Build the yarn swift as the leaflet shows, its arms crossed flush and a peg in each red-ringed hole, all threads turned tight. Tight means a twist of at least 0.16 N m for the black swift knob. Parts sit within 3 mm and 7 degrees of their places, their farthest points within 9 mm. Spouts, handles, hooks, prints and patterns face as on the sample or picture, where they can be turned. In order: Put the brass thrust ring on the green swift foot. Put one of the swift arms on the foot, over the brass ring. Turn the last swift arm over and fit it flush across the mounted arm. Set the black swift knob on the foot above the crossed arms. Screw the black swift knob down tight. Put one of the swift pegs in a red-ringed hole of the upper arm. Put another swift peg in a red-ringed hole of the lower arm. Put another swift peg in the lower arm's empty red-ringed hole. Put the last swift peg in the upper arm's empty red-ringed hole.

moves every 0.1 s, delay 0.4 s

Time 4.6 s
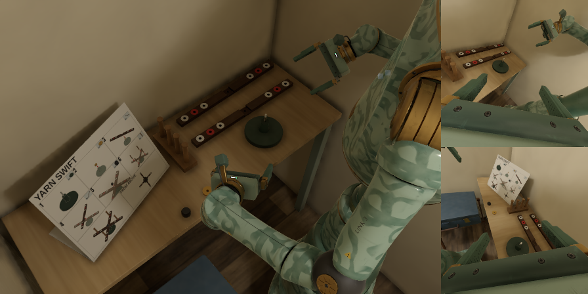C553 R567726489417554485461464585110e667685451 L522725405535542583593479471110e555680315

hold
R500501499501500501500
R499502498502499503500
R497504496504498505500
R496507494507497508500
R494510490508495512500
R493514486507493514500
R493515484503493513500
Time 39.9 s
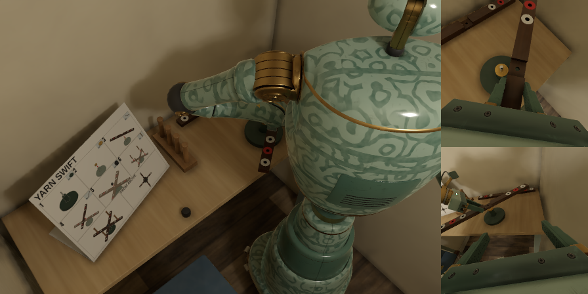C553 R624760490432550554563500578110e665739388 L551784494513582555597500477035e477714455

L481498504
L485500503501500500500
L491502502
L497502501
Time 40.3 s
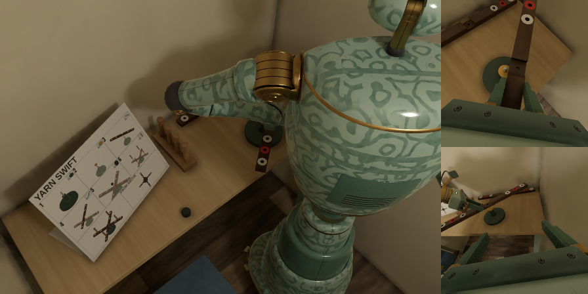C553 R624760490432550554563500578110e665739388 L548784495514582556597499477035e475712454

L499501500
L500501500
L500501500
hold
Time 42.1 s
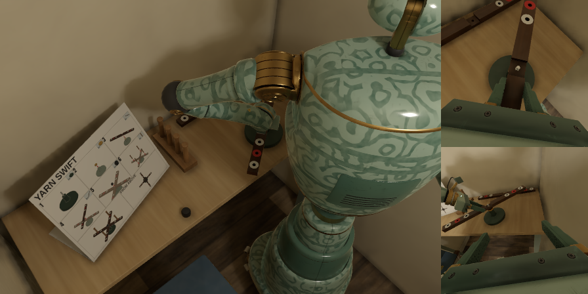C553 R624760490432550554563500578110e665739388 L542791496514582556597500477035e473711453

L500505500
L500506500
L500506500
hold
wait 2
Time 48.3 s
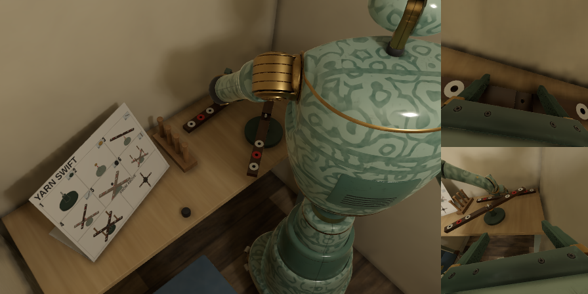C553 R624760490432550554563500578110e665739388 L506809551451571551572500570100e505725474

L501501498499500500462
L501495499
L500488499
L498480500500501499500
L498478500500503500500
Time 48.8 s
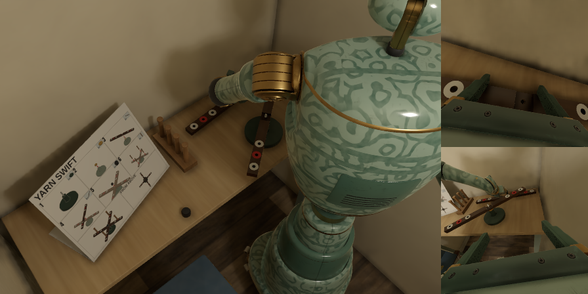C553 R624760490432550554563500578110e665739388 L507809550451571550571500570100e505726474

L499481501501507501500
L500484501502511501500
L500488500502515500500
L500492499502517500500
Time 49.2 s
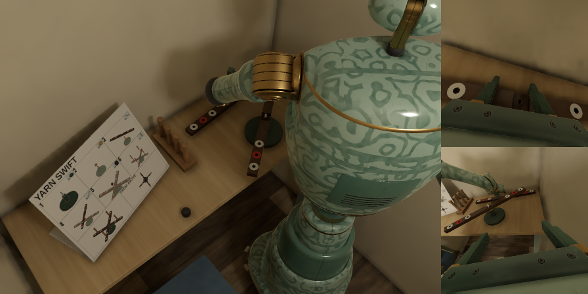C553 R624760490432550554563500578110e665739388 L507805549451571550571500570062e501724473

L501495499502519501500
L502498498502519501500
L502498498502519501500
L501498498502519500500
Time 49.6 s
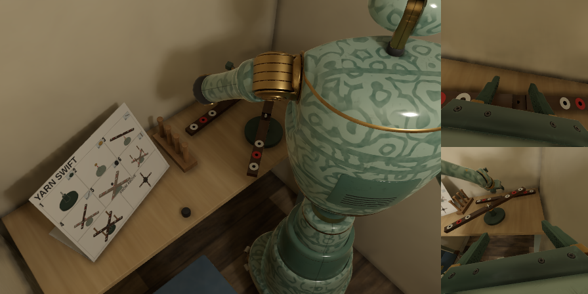C553 R624760490432550554563500578110e665739388 L507798550459570559581499558062e493720470

L501499497502519500500e486487496
L501499496502519500500
L502499496502518500500
L502499496501518499500
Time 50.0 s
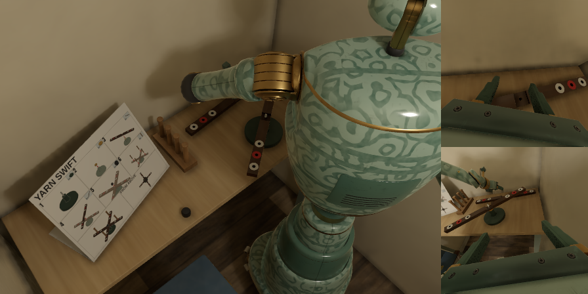C553 R624760490432550554563500578110e665739388 L508796549476568570594499533062e485715467

L501499495501519499500
L500499495501519499500
L500500494500519499500
L501500493499519499500
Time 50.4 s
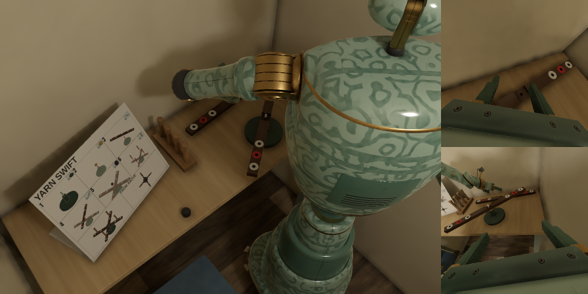C553 R624760490432550554563500578110e665738388 L508796548496565576600499506062e479710465

L500500492498518500500
L499501491497518502500
L498501490496518503500
L498501490495518504500
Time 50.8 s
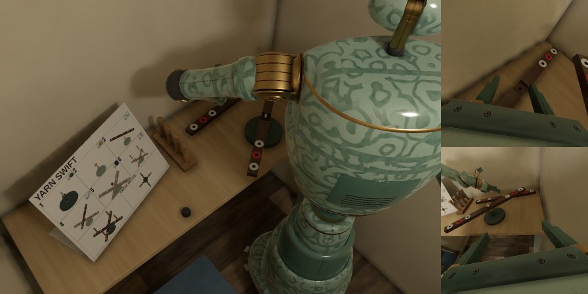C553 R624760490432550554563500578110e665738388 L509796546519565574597497478062e475708461

L497502490493517506500
L496502490492515507500
L495502492493512507500
L497502493494509506500
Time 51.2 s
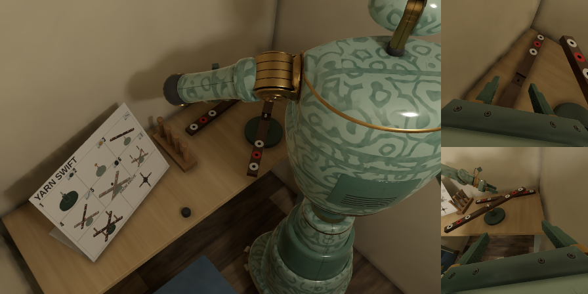C553 R624760490432550554563500578110e665738388 L508796542536569563588498452062e474708458

L498501495496506504500
L498500497498504502500
L499500498499502501500
L500500499499501501500
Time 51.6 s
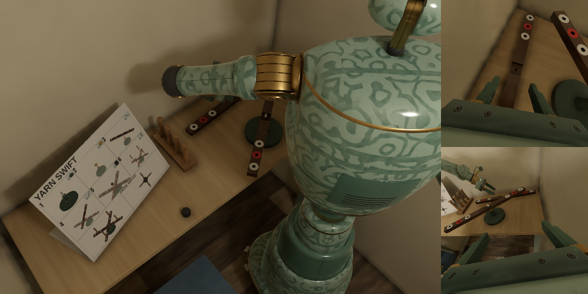C553 R624760490432550554563500578110e665738388 L507797538541578547575500434062e473704462

hold
hold
hold
L502505503
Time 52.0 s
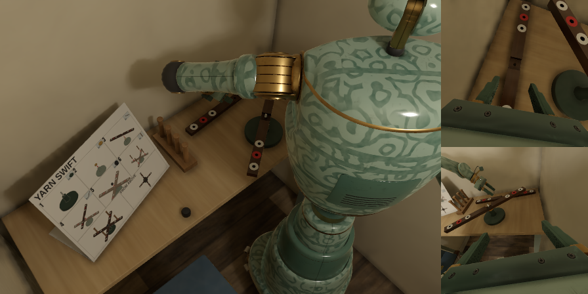C553 R624760490432550554563500578110e665738388 L506798537541581541571500429062e473702464

L504513506
L507522509500499500500
L509526512
L509524510
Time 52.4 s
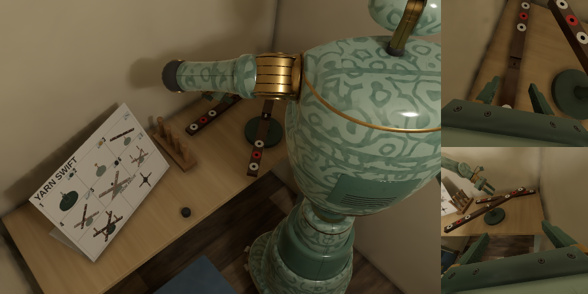C553 R624760490432550554563500578110e665738388 L506798537541582540570500429062e473702465

L507518507
L504512504
L503506503
L501503502
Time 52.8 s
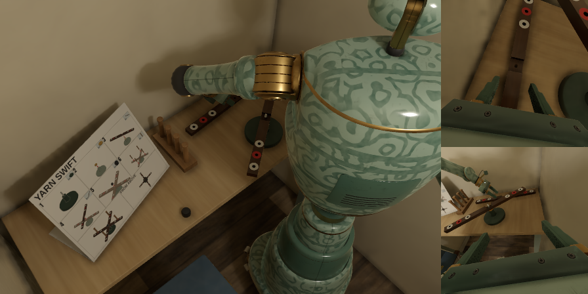C553 R624760490432550554563500578110e665738388 L509806540541582540571499429062e481710468

L501502501
hold
hold
hold
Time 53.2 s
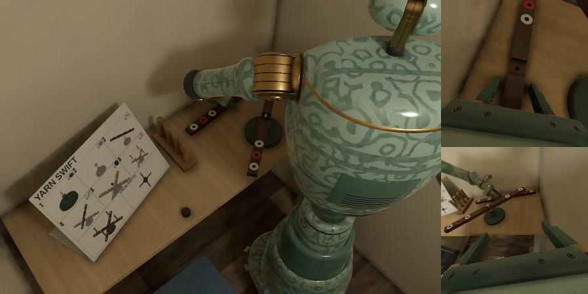C553 R624760490432550554563500578110e665738388 L511812543541582541571500430062e487715470

R500500500500500500460 L500499500500500500460
R500500500500500500460 L500499500500500500460
R500499500500500500472 L500500500500500500460
L500500500500500500490
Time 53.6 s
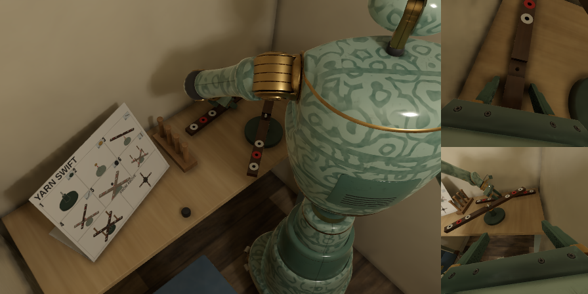C553 R624760490432550554563500578110e665738388 L511813543540582541571500430062e488716470

L500500500500500500490
L500500500500500500490
hold
hold
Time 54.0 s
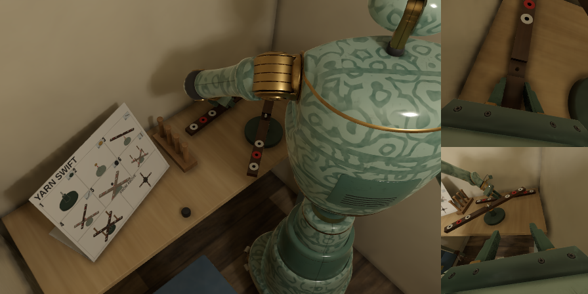C553 R624760490432550554563500578062e665738388 L511812543540582541571500430035e488716470

L500496499
L500490499
R499499500501499500500 L500479500
R496497501503498500500 L500467500500500500500
R491493503506497499500 L502457497498500498500
R486490506510495498500 L506452492495500496500
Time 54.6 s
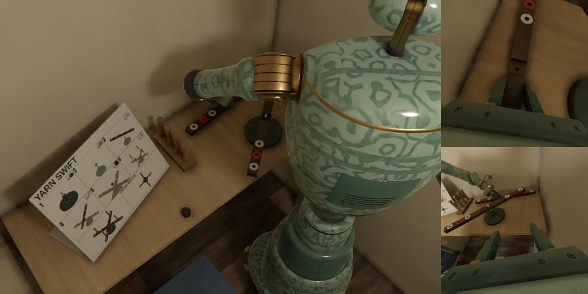C553 R624760490432550554563500578062e665739388 L511812543540582540571500430035e487715470

R482487508513494498500 L510452487492500493500
R479484509515492498500 L515454483488499490500
R478483509516491498500 L518459481486499489500
R479484509516491498500e499506513 L519466480485500488500
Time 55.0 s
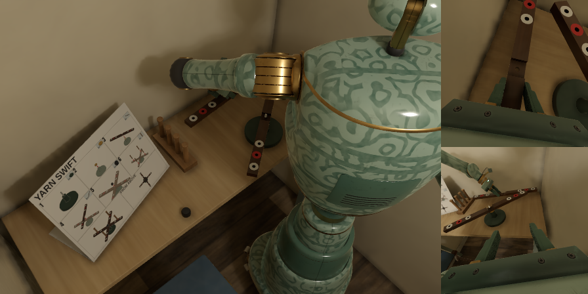C553 R621758491431547555560494580062e665739389 L512797542541582539571497430035e478704470

R480485508516492498500 L519471480485500488500
R479485508517492498500 L518472481485499488500
R479486507517491498500 L518473481485499488500
R481486506516491498500 L518473481486499488500
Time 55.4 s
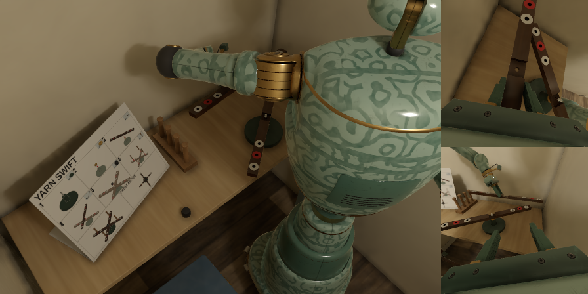C553 R612752495426537556549474583062e665741393 L518779535551582525571476434035e470691467

R482487506516491498500 L518474482486499488500
R482487506516491497500 L517474482485499488500
R482488506516492497500 L517475483485499488500
R482488505516492498500e501503518 L516475483485500488500
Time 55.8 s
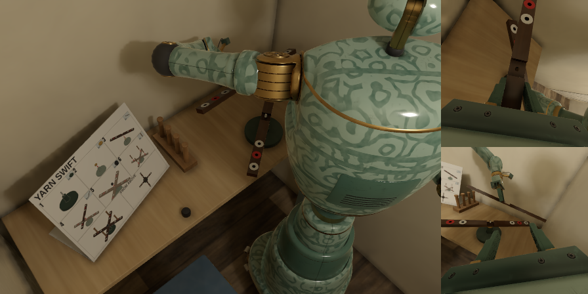C553 R603746499419526553537452579062e665743399 L526768526565576508565450443035e468687466

R483489504516491498500e501503518 L516476483485500488500
R484490503516491498500 L515477484486499488500
R485490503516491498500 L515478484486499488500
R485490502517491498500 L514478484485499488500
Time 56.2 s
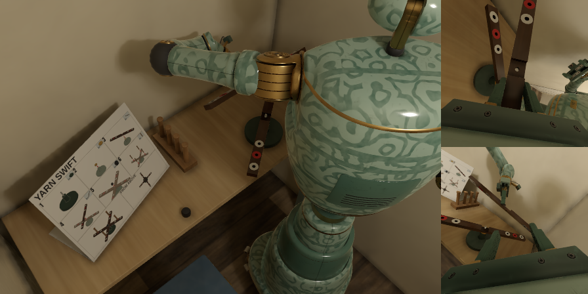C553 R595740502414517548526433569062e667745408 L533757519577564494556429457035e467686465

R485491502517491498500 L514479485485499489500
R485492502516492498500 L514480485486499489500
R487493502514493498500 L514480485486499488500
R490494501512493498500 L513480486485499488500
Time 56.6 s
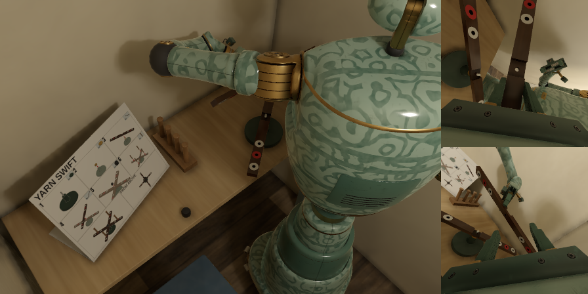C553 R587736503408509539515417553062e668745417 L539748512587547483542413476035e467686464

R493495500509495498500 L512480486485499488500e501502501
R495497500505497499500 L512481486486499489500
R498498500503498500500 L511482487487499490500
R499499499 L510484488488500490500
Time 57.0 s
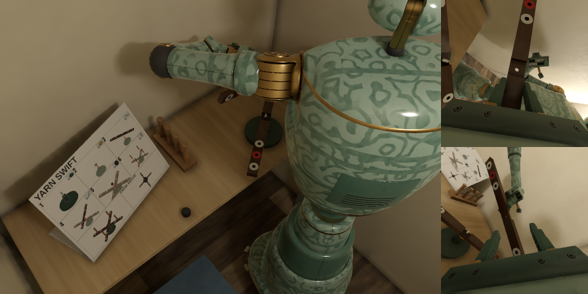C553 R581732504405504530507406534062e670745426 L545739506593527476527404497035e467687463

R499500499501500500500 L508488492490500492500
L506492494493500494500
R500499500 L504495496496500496500
L502497498
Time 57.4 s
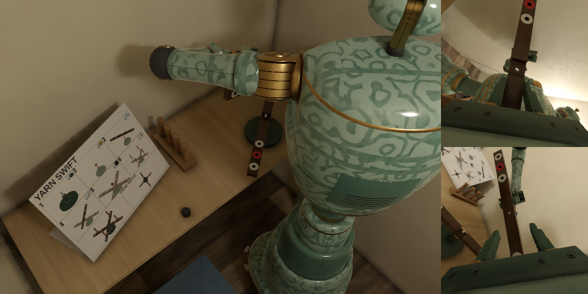C553 R579731505403503526504404527062e670745430 L550731500596507474512402517035e467688463

hold
hold
hold
R494500502
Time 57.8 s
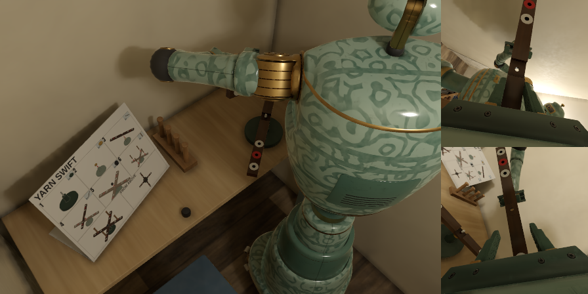C553 R579731505403503526504404526062e670745430 L553729498597497474504404527035e467689463

R486500504501501500500e485502503
R477501507
R471501508500502500500
R475500508
R483500505500501500500
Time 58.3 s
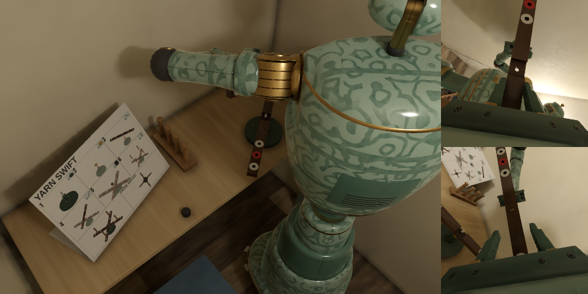C553 R578731505403503526504404526062e669745431 L553728498597497474504404526035e467689463

R492500502
R497500500
hold
hold
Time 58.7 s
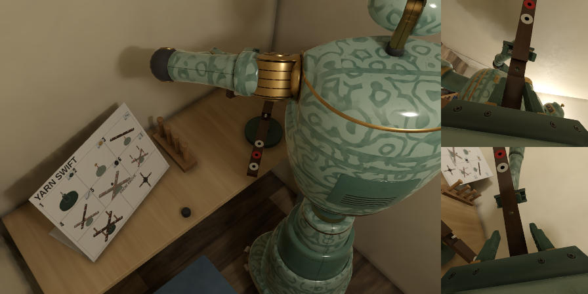C553 R567732508404502528505403526062e660745434 L553729498597497474504404526035e467689463

R501500500500500500460
R501500499500500500460
R501499499500500500460
R500499499500500500490
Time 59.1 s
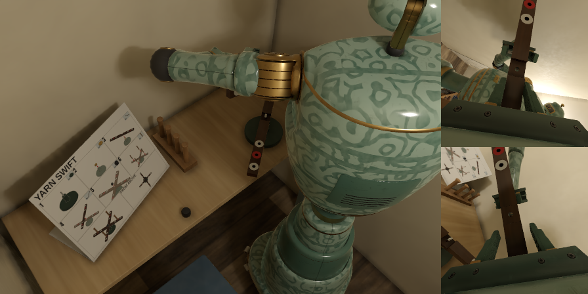C553 R565732509404502528505403526062e658745435 L553728498597497474504404526035e467689463

R500499500500500500490
R500499500500500501490
hold
hold
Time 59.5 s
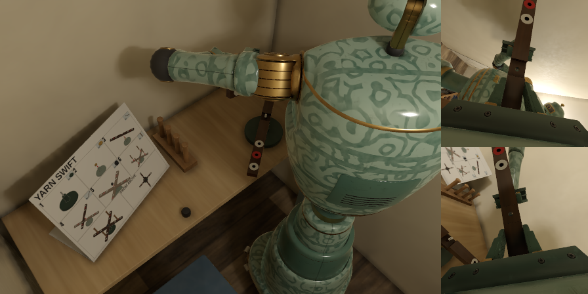C553 R565732509404503528505403526036e658745435 L553728498596497474504404526035e467689463

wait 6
L500500499500500500526
hold
R501499499500500500500
hold
L497500501
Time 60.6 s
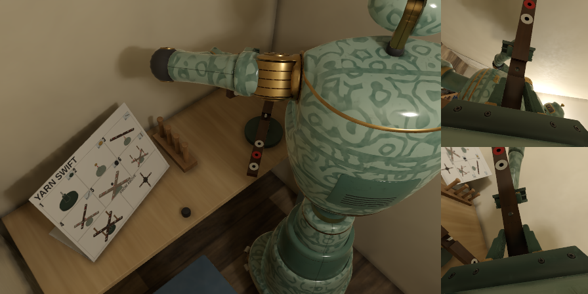C553 R565732509404502528505403526036e658745435 L553728498597497474504404526035e467689463

L493500502
L486500503
L479500505
L474500507
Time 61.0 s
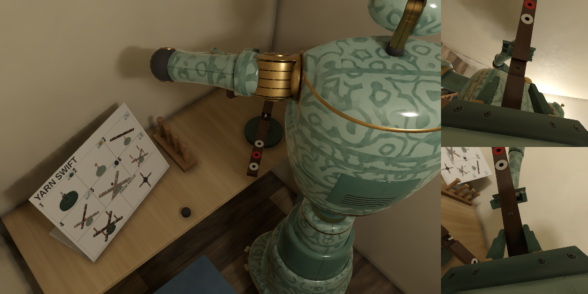C553 R565732509404503528505403526036e658745435 L553729498597497474504404526061e467689463

L473500507
L477500506
L483500505
L490500503
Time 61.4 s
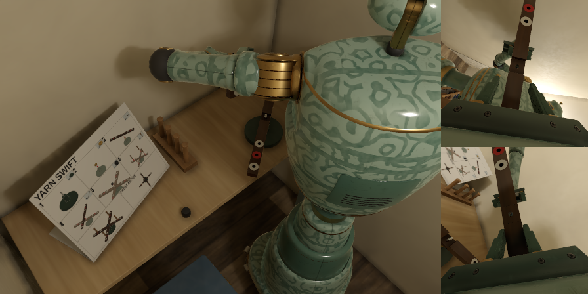C553 R565732509404503528505403526036e658745435 L547729499597497474504404526061e466689462

hold
hold
hold
hold
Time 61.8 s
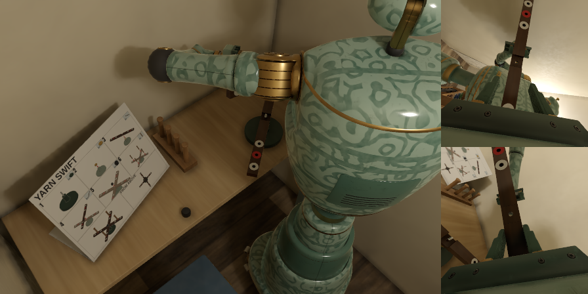C553 R565732509404503528505403525036e658745435 L537729502597497474504404526061e466688461

hold
Re497498497 L500501499e501497502
Re497493496 Le502495503
Re499489497 Le504494503
Re499488497 L501499500e504494503
Re499490498 L501499500e503495502
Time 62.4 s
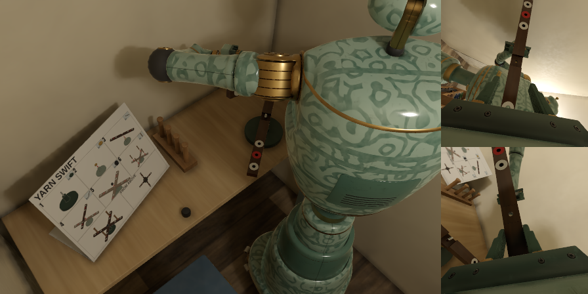C553 R565732509404503528505403526036e658745435 L536729503597497474504404526061e466688461

R500499500 Le502497502
hold
hold
hold
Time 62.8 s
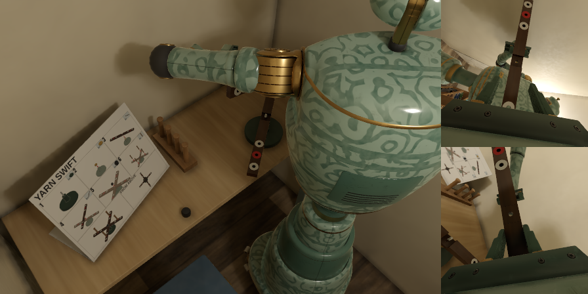C553 R565731509404502528505403525036e658741433 L536729502597497474504404526061e467686463

R500500499499500499500
R500502498496499497500
R499504497493499495500
R499506496490499493500
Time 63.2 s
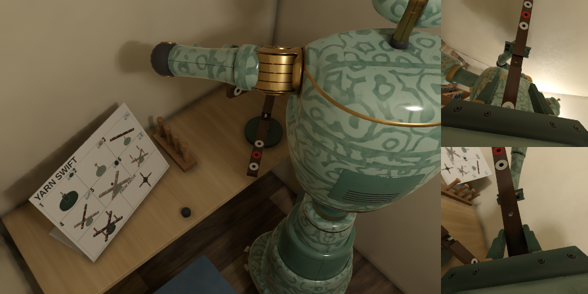C553 R565732509404503528505403526036e658740433 L536729503596497474504404526061e468685463

R498507494488498491500
R498508493486497490500
R498508493485497490500
R499509493485498490500
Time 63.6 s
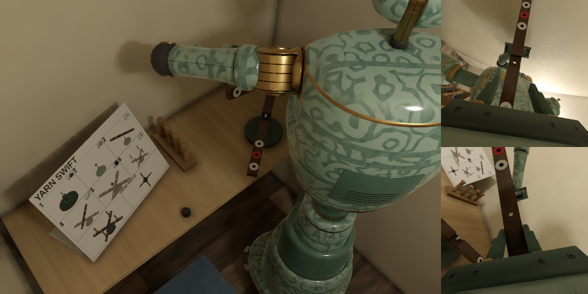C553 R565733508404510527499405533036e658740434 L536729503596497474504404526061e468685463

R498509493485499489500
R498510494485500489500
R498511493486500489500e495496513
R498512493486501489500
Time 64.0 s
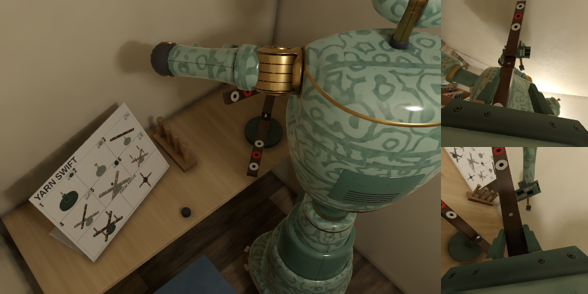C553 R564737505406530519484416551036e660739439 L536729503597497474504404526061e468685463

R497513493486503489500e497495515
R496514493486504490500e501493518
R496516493486505490500e501493518
R496516493487506489500e499492517
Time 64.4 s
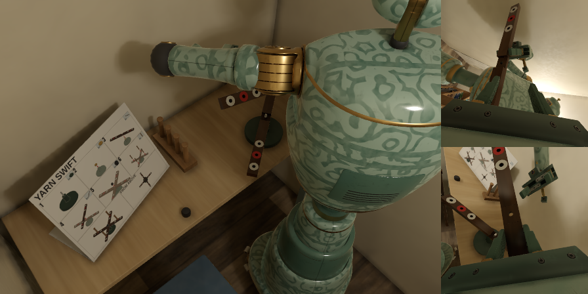C553 R563742502413548510471433568036e659737446 L536729503597497474504404526061e468685463

R495517493488507489500e497493516
R494518493488508490500e495493514
R494520493488510491500e494494511
R494519494489511492500e493495508
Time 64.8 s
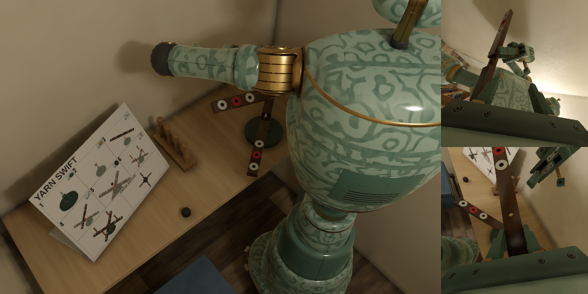C553 R561749500423564505467454582036e658734452 L536729503596497474504404526061e468685463

R493520494490512493500e491498504
R492520495490514495500e491500501
R491520495491515497500e494499501
R491521495493516498500e498497505
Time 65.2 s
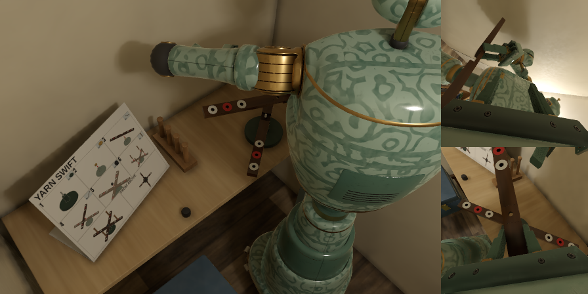C553 R558758497434575502474475593036e656731458 L536729503597497474504404526061e468685463

R491523496494516499500e500495508
R491524497494516500500e499494510
R492526498495515501500e497494509
R494527498496512500500e496495507
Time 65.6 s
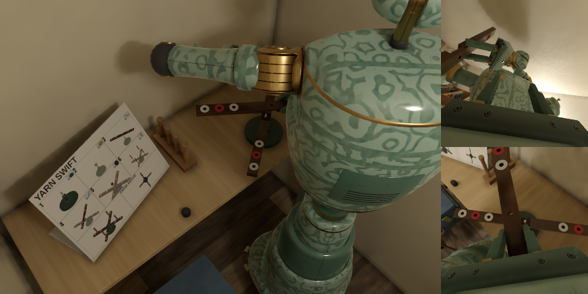C553 R555767495441581505494490599036e652731460 L536729503597497474504404526061e468685463

R496522497497508500500e496496506
R498515498e498496505
R500509499500501501500e499497504
R501505500e500497504
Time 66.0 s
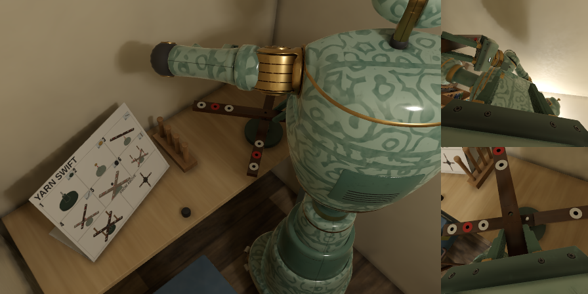C553 R551779494444582512518497598036e651729463 L536729503597497474504404526061e468685463

R501502500500500500500
hold
hold
R502499505
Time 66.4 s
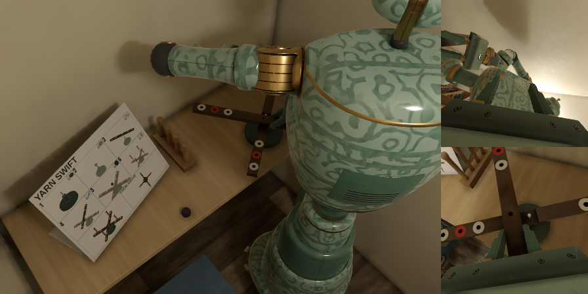C553 R550785493444582514523499597036e649727465 L536729503597497474504404526061e468685463

R504499511
R507500517500501500500
R508500519
R507501516
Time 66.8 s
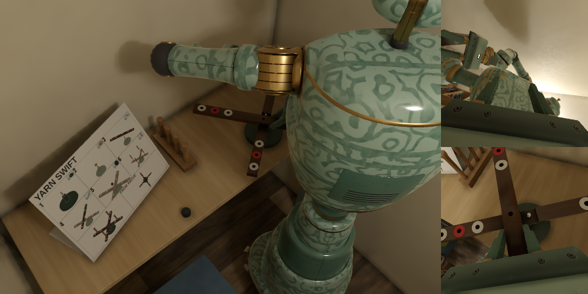C553 R550785494444582514523499597036e649726466 L536729503597497474504404526061e468685463

R504501509
R502502504
R501502501500500501500
hold
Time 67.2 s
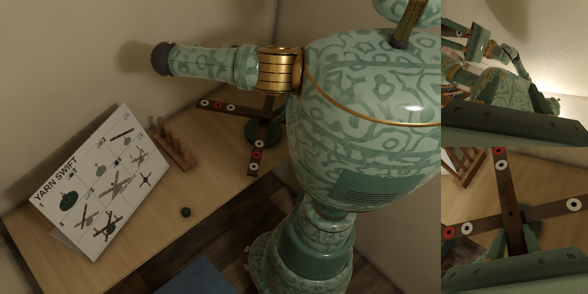C553 R553786501445582514524499597036e650725468 L536729503596497474504404526061e468685463

hold
R500500499
hold
hold
